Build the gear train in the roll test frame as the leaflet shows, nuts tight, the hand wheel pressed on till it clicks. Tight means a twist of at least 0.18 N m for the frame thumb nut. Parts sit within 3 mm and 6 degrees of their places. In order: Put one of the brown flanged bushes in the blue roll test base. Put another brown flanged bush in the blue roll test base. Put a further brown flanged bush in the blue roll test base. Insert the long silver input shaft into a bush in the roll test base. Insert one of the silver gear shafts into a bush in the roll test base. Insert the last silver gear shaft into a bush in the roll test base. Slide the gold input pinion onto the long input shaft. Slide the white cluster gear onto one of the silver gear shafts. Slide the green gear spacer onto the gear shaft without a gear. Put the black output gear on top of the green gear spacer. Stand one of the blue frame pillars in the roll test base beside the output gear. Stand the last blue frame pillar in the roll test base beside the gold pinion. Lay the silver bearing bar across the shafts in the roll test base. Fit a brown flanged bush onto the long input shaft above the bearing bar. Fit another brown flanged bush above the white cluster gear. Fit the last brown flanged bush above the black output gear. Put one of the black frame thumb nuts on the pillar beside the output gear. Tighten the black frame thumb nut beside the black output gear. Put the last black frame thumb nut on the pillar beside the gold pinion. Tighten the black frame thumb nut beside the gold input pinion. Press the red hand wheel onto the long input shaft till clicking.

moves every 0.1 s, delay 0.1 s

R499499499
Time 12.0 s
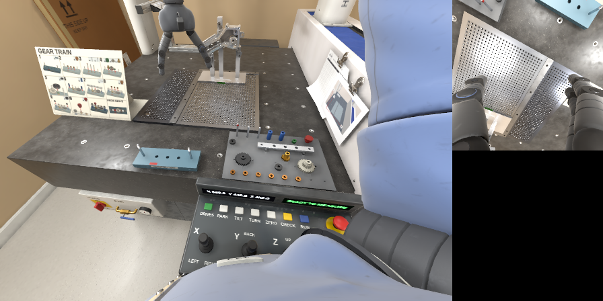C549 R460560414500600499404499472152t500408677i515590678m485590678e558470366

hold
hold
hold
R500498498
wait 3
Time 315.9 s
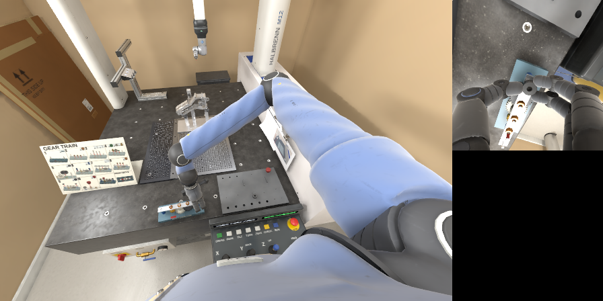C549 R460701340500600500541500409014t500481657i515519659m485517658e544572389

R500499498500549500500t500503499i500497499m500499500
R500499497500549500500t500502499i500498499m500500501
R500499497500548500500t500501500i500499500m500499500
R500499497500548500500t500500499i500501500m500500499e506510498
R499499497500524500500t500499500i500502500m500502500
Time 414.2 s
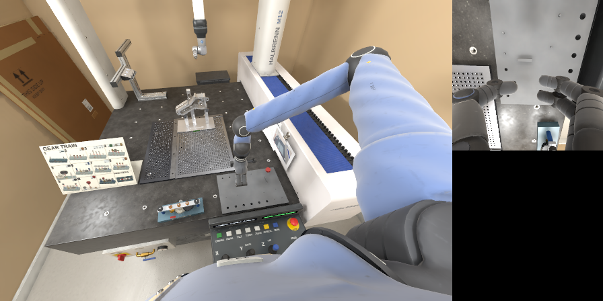C549 R520694371500600500514500401036t500471658i515529660m485529660e609549379

R549501520501491499500e554512470
R549502520500491499500e551512470
R550503519500492499500e546510469
R548502519501492500500
R543501517501491500500
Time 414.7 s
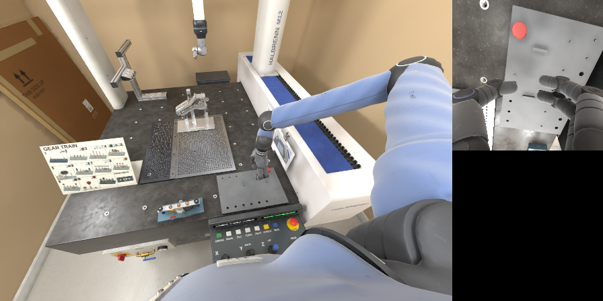C549 R546696383500600500531500405036t500471658i515529660m485529660e635553364

R536503514501491499500e525504479
R527510511501494499500
R520517508
R511519504
R504516501
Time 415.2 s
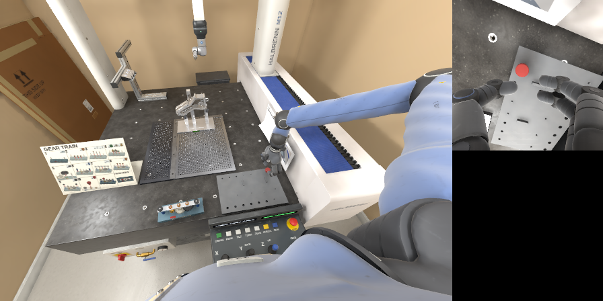C548 R564701390500600500542500409036t500471658i515529660m485529660e646556354

R500508499
hold
hold
hold
hold
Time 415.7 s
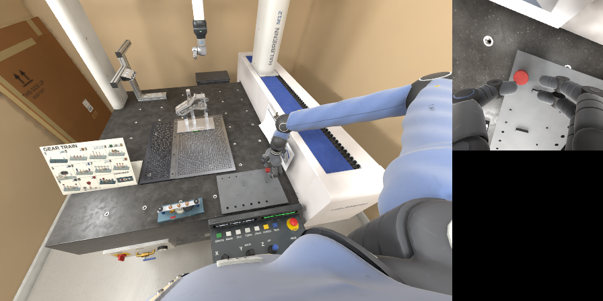C549 R566706391501600501542500409036t500471658i515529660m485529660e646558354

hold
hold
R499495505499498500500
R499492511499497501500
R498499510
R499508505500499500500
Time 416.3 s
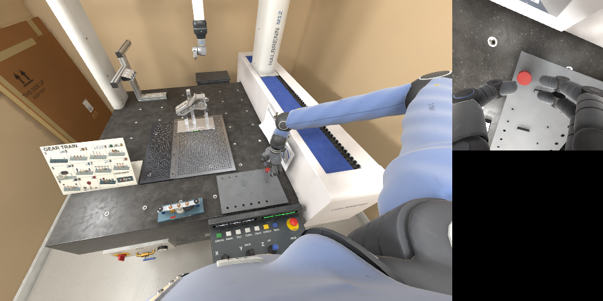C548 R566704393500600500544500410036t500471658i515529660m485529660e646557354

R499508501
hold
hold
hold
hold
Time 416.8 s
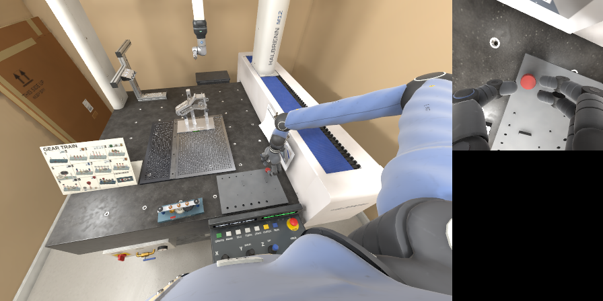C549 R566707395500600499545500411036t500471658i515529660m485529660e644559355

hold
hold
R499506499
R499513499e494505505
R499515498
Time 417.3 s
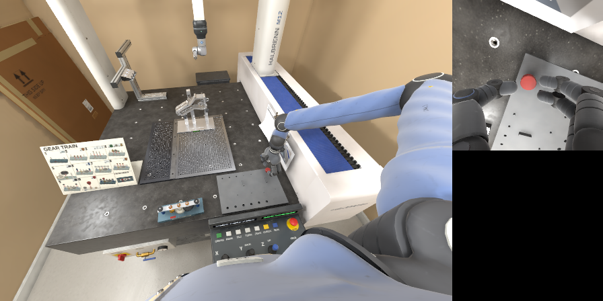C548 R566709395500600499545500411036t500471658i515529660m485529660e644559356

R499512499
R500506499
hold
hold
Rt500506501i500496500m500496500
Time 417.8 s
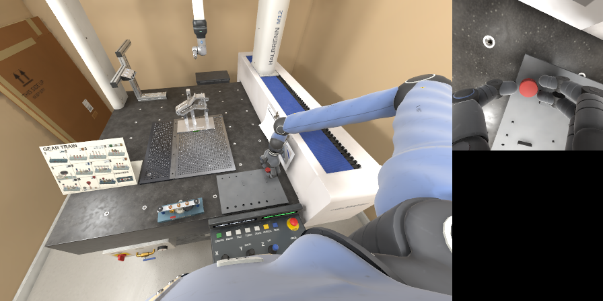C549 R566714395500600499545500411036t500471658i515529660m485529660e642561357

Rt500507501i500495500m500495500
Ri500495500m500495500
Rt500503500i500495500m500495500
Rt500497500i500501500m500495500
Ri500501500m500495500
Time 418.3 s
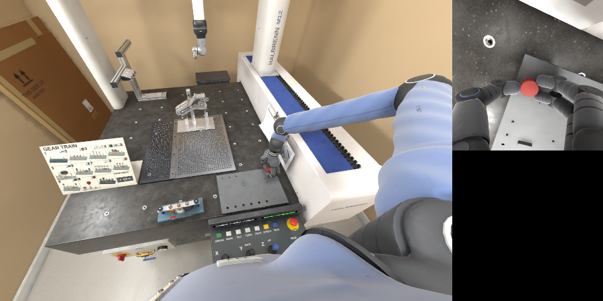C549 R566713395500600500545500411024t500477659i515524660m485523660e642561357

Rt500500498i500498499m500499499
Rt500505497i500495498m500499498
Rt500505498i500496499m500500499
hold
Ri500497499m500498499
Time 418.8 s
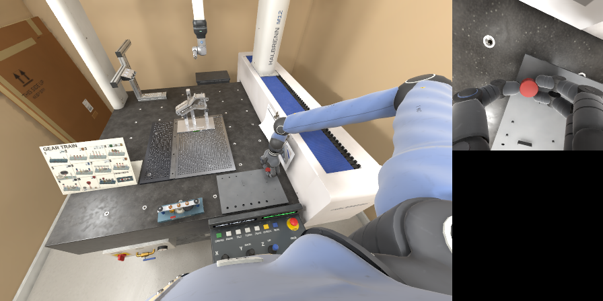C549 R566714395500600500545500411023t500476658i515523660m485521660e642561357

Rt500504498i500495498m500497498
hold
R499496498t500505498i500494498m500496499
R499485498
R497473498m500496499
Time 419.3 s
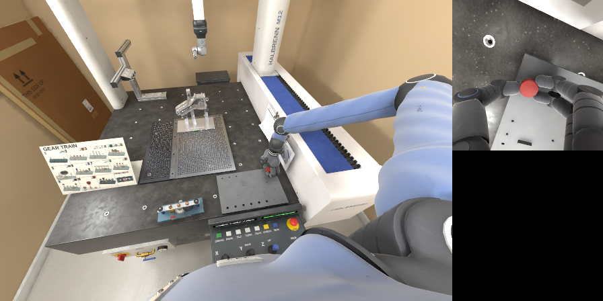C549 R565713394500600500545500411022t500477658i515522660m485521659e642561357

R485467492500501500500t500506498i500494498m500496499
R469469485500502500500m500495499
R457479480500502499500t500507497i500493497m500495498e479495518
R451488478499502499500e471498524
R449492477499502500500t500508497i500492497m500494497e467503524
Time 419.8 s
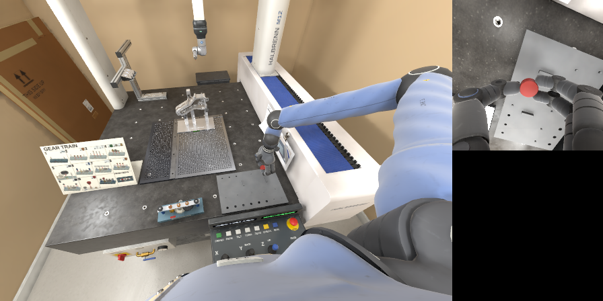C548 R551699389500600500543500409022t500477658i515522660m485520660e640556360

R450493476500503500500e466504523
R451492475500503500500e464503523
R451492475499502500500e462503523
R450492476499502500500e461505522
R450492477500503500500e457505521
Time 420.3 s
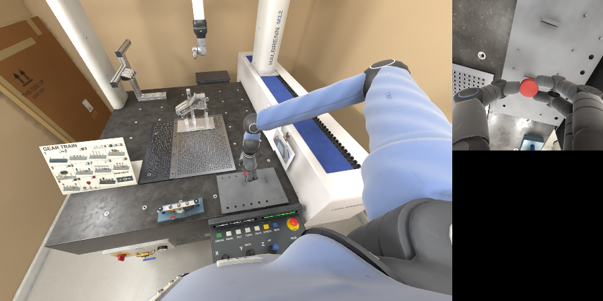C549 R525696377500600500538500408021t500477658i515522660m485520659e620557373

R450493476500503500500e456505520
R450493475499502500500e454507518
R450493476499502500500e453505517
R450492476500502500500e451503516
R450492476500502500500e449505513
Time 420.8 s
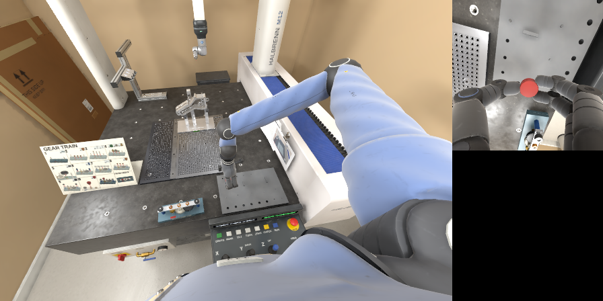C549 R499693365500600499534499406021t500477658i515522660m485520659e595559384

R450492476500503501500e449505510
R450493477500503501500e449505508
R450493476500502500500e447504507
R450492476500502500500e447502505
R451493476500503500500
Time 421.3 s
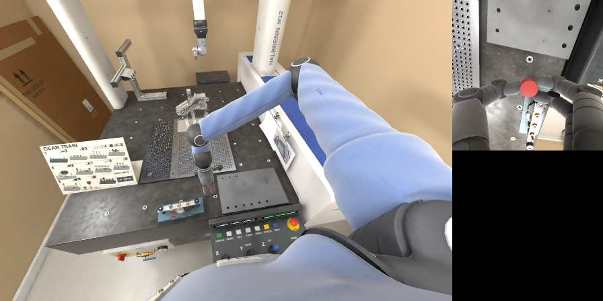C549 R472689353500600500529500404021t500477658i515522660m485520659e565561390

R450493476500503500500
R450492476500503500500e446499498
R450493476e440483496
R451493476500502500500e441483493
R453493478500503501500e450492491
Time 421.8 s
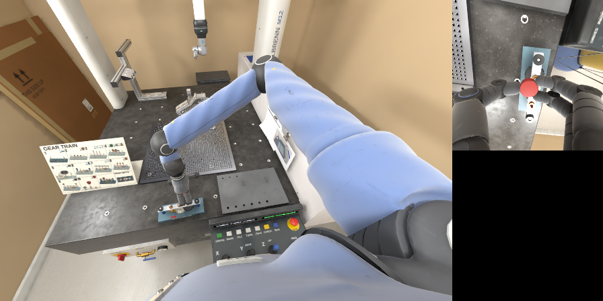C549 R446686341500600500525499403021t500477658i515522660m485520659e534559390

R459497480500503501500e461504491
R467504485
R476513488
R487517493
R495516497
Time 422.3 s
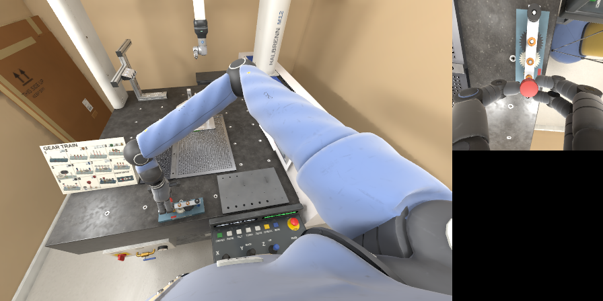C548 R429689333500600499521499402021t500477658i515522660m485520659e513560385

R499509498t500507498i500492496
hold
hold
R499499499
hold
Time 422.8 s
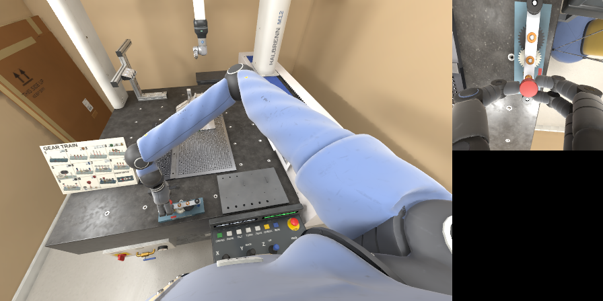C548 R428692333500600499521500402022t500477659i515522659m485520659e511564384

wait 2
R500500498
R500502498
R499503498
hold
R499500499
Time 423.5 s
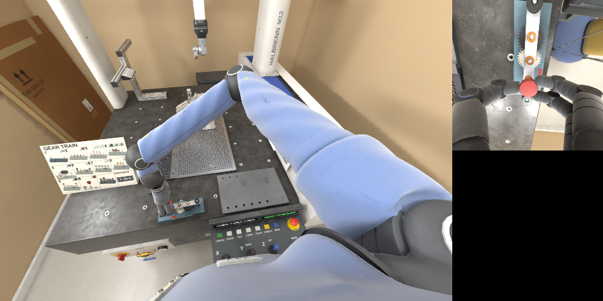C548 R428693333500600499521499402022t500477659i515522659m485520659e511564384

R500500499
R500501499
hold
R499500499
R499501498
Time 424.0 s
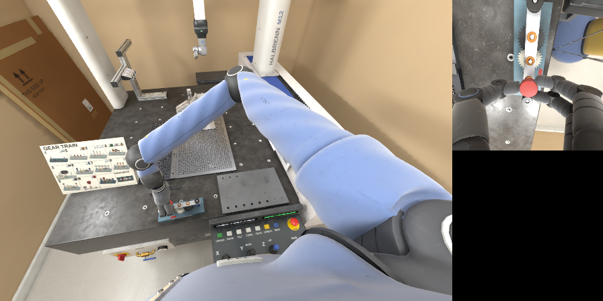C548 R428694333500600499521499402022t500477659i515522659m485520659e511565384

hold
R499502499
R500502499
R500503499
hold
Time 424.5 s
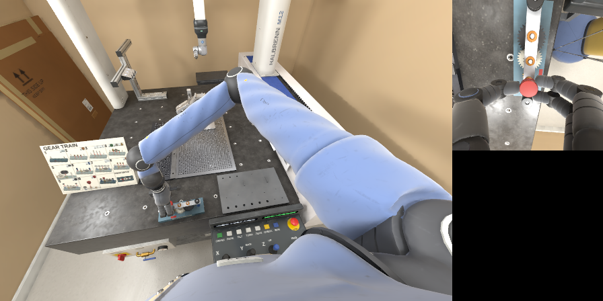C548 R428695333500600499521499402022t500477659i515522659m485520659e511566384

R499501498
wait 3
R500499499
hold
R499500499
R499501499
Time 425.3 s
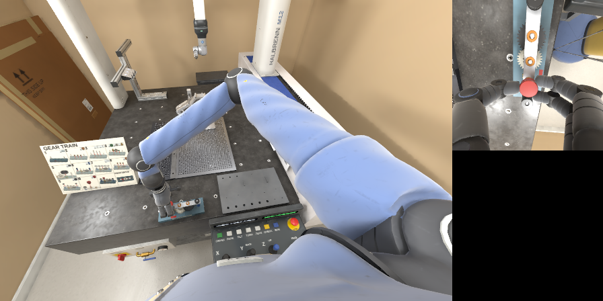C548 R428696333500600499521500402022t500477659i515522659m485520659e511567384

R499502499
hold
R500501498
R500502498
R500502499
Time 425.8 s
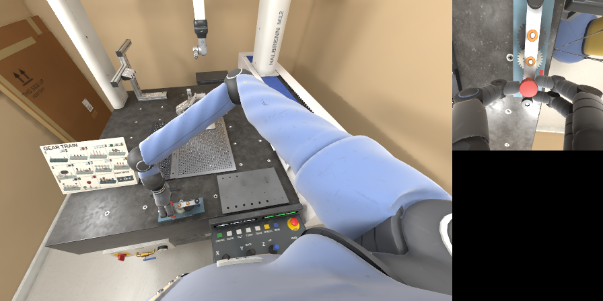C548 R428697333500600499521500402021t500477659i515522659m485520659e511567384

R499502499
R500503499
R499499499
Rm500495499
hold
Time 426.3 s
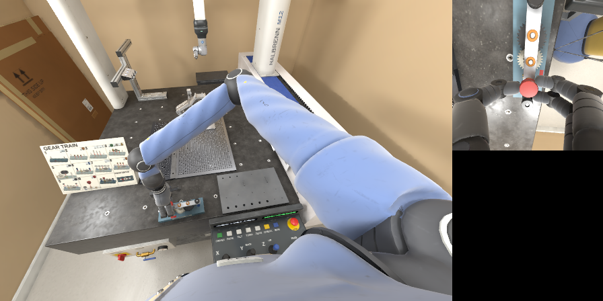C548 R428697333500600500521500402021t500477658i515521659m485520659e511567384

hold
R500500498
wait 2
Rt500505498i500495498m500497499
Rt500501500i500499500m500499500
Rt500499500i500501500m500501500
Rt500497500i500502500m500503500
Rt500496500i500503500m500504500
